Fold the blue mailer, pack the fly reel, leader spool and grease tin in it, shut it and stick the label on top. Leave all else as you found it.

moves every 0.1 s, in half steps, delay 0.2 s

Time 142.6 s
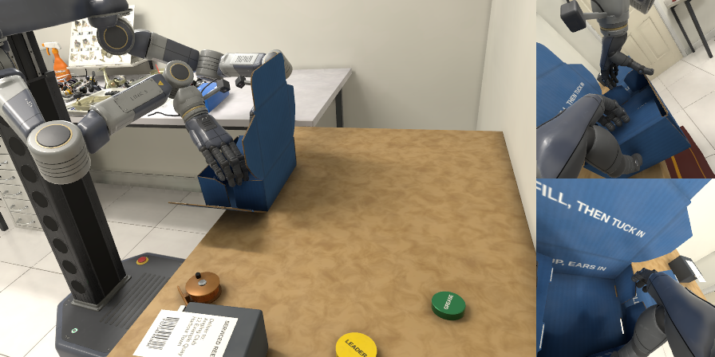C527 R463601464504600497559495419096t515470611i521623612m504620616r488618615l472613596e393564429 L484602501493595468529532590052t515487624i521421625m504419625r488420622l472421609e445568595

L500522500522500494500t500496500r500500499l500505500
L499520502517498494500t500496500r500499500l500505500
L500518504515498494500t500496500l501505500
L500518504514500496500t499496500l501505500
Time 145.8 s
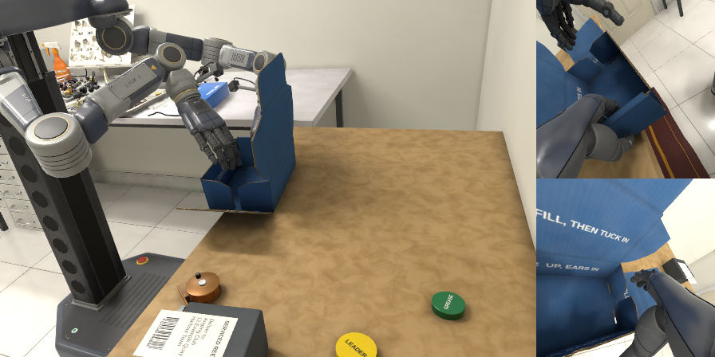C527 R460592465504600498559496419096t515475615i521621615m504622616r488622612l472615594e395560428 L485612505506600507529491595015t516455621i521426625m504425624r487426621l473422609e452558590

Li500514497m500504499r501504500l500501500
Li500514497r501505500
Lt501485493m500503499l500501500
Li500513497m500503500r500505499l500501500
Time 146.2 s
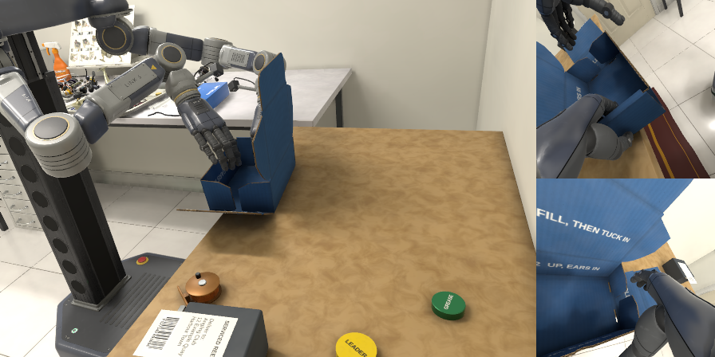C527 R460592465504600498559496419096t515473614i521621615m504622616r488622612l472616594e395560428 L485612505506600507529491595009t516452621i521428625m504427624r488429621l473424609e452558590

L498500499t500487494
L499502497l500501500
R497500501 Lt501486494i500513497r500505499l500501500
Lm500502499
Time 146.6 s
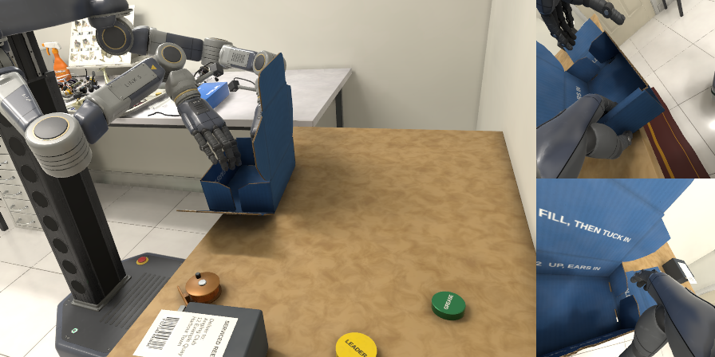C527 R460592465504600498559496419096t515472614i521621615m504622616r488622612l472616594e395560428 L485612505506600507529491595005t516450621i521431624m504430624r488431621l473424609e452558590

Ll500501500
R497498501 Lt501485493i499513496m500503499
Li499514496l500501500
hold
L497498501m501503499l500501500
L496498502
Ll500501500
Lt500485493m500504499
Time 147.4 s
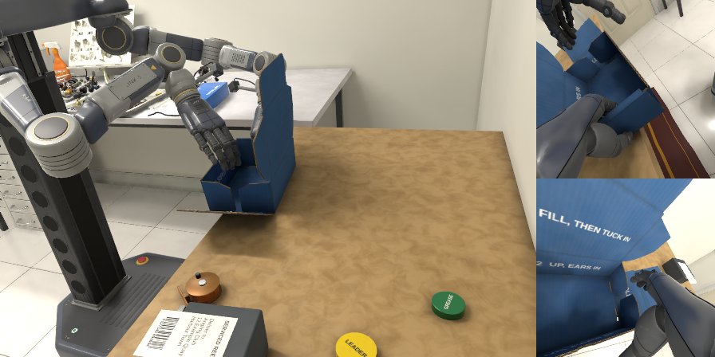C527 R460592465504600498559496419096t515472614i521621615m504622616r488622612l472616594e395560428 L485613505506600507529491595005t516450621i521431625m504430623r487432621l473426609e452558590

L497498501
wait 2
Rt500503502i500497502m500498501r500499500
Rt501507505i500492506m500494504r500496503l500501499
Rt499512508i500489508m500491507r500493505l500497503
Rt499512507i500488507m500492507r500489508l500492506 Lt501486494i500515496r501505499l499501500
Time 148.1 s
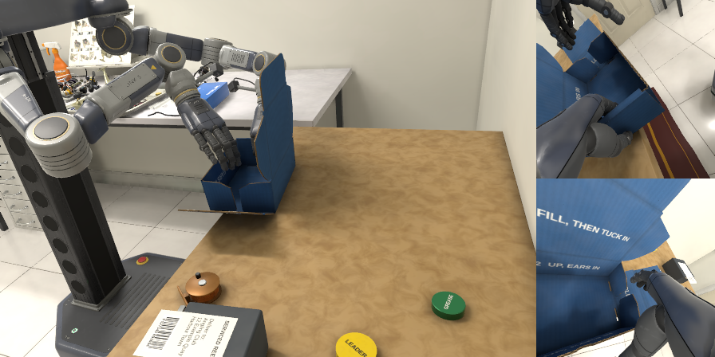C527 R460592465504600498559496419096t515474615i521619616m504621616r488621612l472616594e395560428 L485613505506600508529491595005t516450622i521431625m504431624r487432621l473427609e452558590

Rt502508504m500490506r500492505l500490507
Rt501504502r500492504l500494504
Rl500498502 Lt500485493m500504498l500502500
Rl500499501
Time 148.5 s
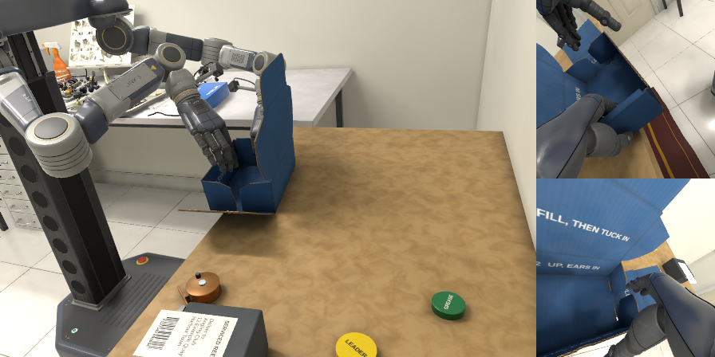C527 R460592465504600498559496419096t516486623i521607624m504609625r488611620l472606601e395560428 L485612505506600508529491595005t516451622i521431625m504431624r488432621l472428609e452558590

R494496510500496500500t499507502i500494502m500493500r500492501l500494504
R486492533501486498500t500515502i500488502m500488500r500487500l500490505 Lm500504499l500502500
R481488554501478498500t500516501i500488501m500489500r500488500
R480488564501474498500i500490499m500488500r500489500l501493503
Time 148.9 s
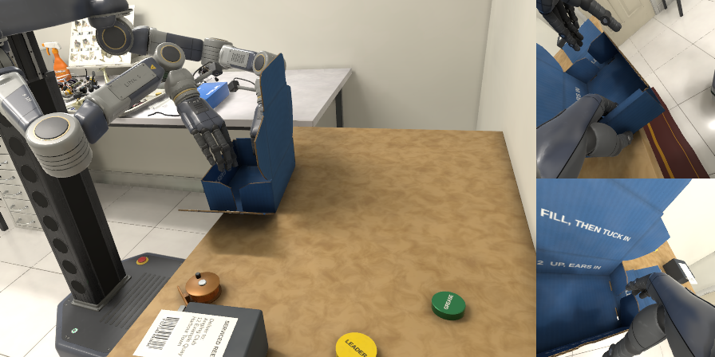C527 R460591466504600498560496420096t515489623i521605625m504605626r488605622l472604602e395560428 L485612505506600508529491595005t516451622i521432625m504431623r488432621l472429609e452558590

R483488571501472498500t500507499i500492499m500490500r500495500l501492503
R488490574504470498500i500497500m500495500r500495500l500493503e519492520
R492490576504468498500m500500499r500496500e520490521
R495490578502466497500t500507500i500497500m500499500e520494525
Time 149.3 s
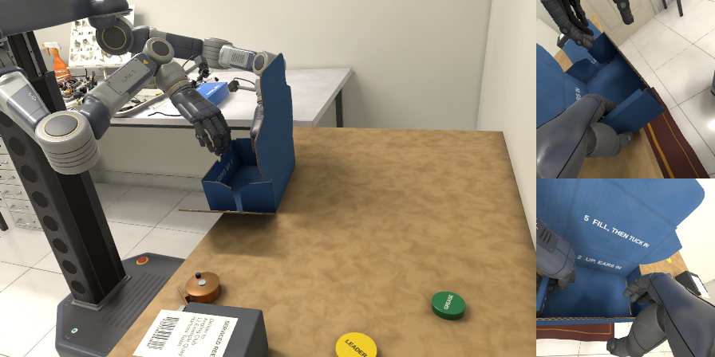C527 R456589479505600500573496432069t515505624i521589625m504589626r488590622l473593608e398561431 L485612505506600508529491595005t516451622i521432625m504431623r488432621l472431609e452558590

R501494579502468497500t500501500i500501500m500499500e521494528
R508496571503472499500t500505500i500498500m500497500e521492528
R516504562503478499500t500497500
R526520547501488498500m500499500
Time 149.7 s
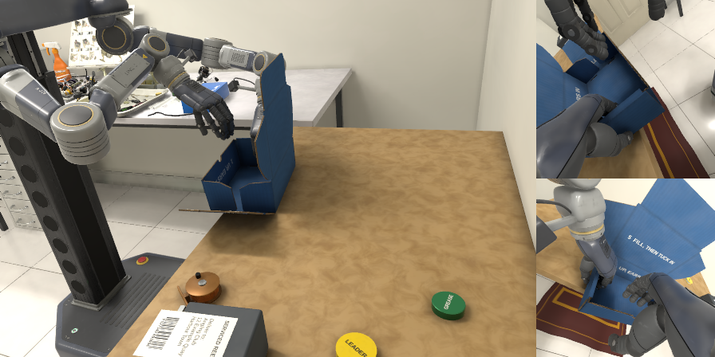C527 R456587498507600503589495454062t515510624i521587626m504587625r488587622l472589609e402559437 L485612505506600508529491595005t516451622i521432625m504431623r488432621l472431609e452558590

R528528532
R516518516
hold
hold
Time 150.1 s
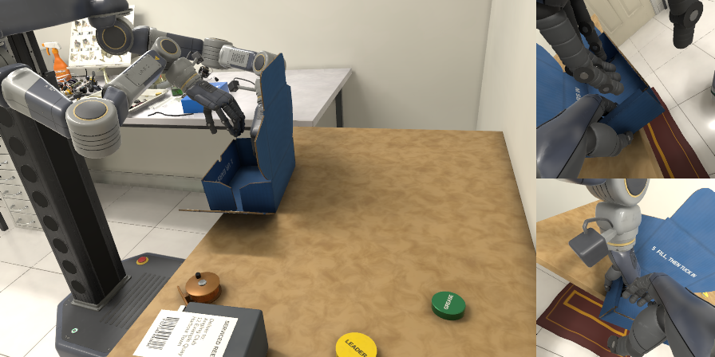C527 R461591507507600504592495461062t515508624i521586626m504586625r488587622l472589609e406559443 L485612505506600508529491595005t516451622i521432625m504431623r488432621l472431609e452558590

hold
hold
R507498508500506500500 L507498504502506501500t501485493i500515495m500505498r500505498l500501500
R515498518500512500500 L516498509502512501500
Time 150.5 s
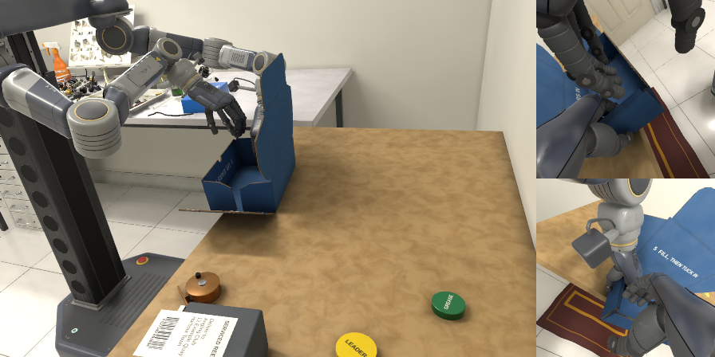C527 R462592508507600504592495461063t515508624i521586626m504586625r488587622l472589609e406559444 L485612505506600508529491595005t516451622i521432625m504431623r488432621l472431609e452558590

R522498522500514500500 L519500511501514498500
R522498522500514500500 L519500511499514497500
R520498521500514500500 L520498509500514500500
R518498517501514498500e515488531 L518498508500514500500
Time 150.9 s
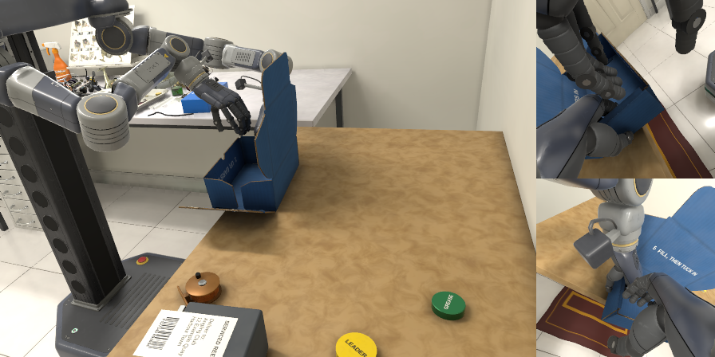C527 R465592511507600504589495455063t515508624i521586626m504586625r488587622l472589609e409559449 L488612506506600508536490593004t516451622i521432625m504432623r488433621l472432609e453557588

R510498510
hold
R497500501500500500500
hold
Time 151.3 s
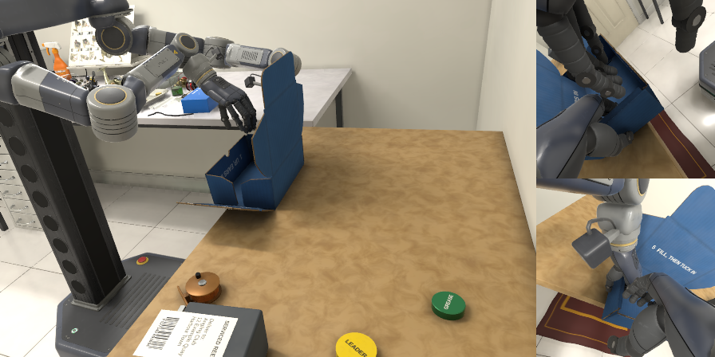C527 R469592514508600503585495447063t515508624i521586626m504586625r488587622l472589609e412557456 L492612508507600507544491589004t516451622i521432625m504432623r488434620l472432609e454556585

L498500499500502500500
hold
hold
hold
Lt499484493i499516495r500502500
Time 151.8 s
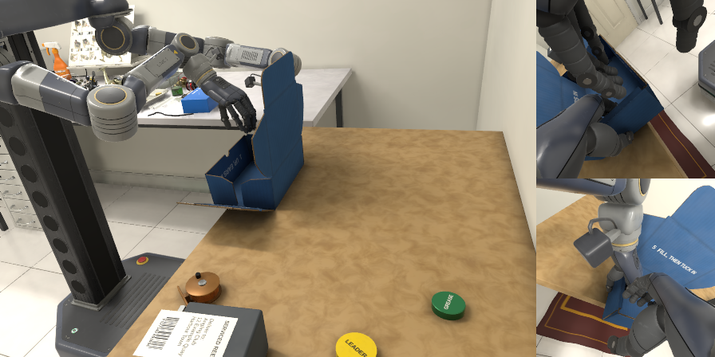C527 R469592514508600503585495447063t515508624i521586626m504586625r488587622l472589609e412557456 L492612508507600507544491589004t517451622i521432625m504432623r488434620l472432609e454556585

R498498496
hold
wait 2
B504500500
B514500500
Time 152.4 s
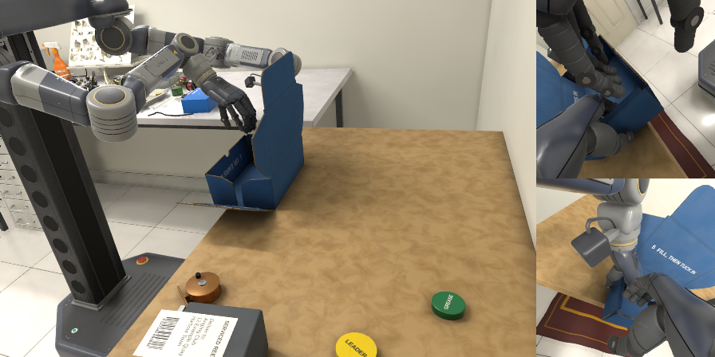C527 R469592514508600503585495447063t515508624i521586626m504586625r488587622l472589609e412557456 L492612508507600507544491589004t516451623i521432625m504432623r488434621l472432609e454556585

R501500498 B525500500
Lm501505498r500504499 B531501500
B528501500
B517500500
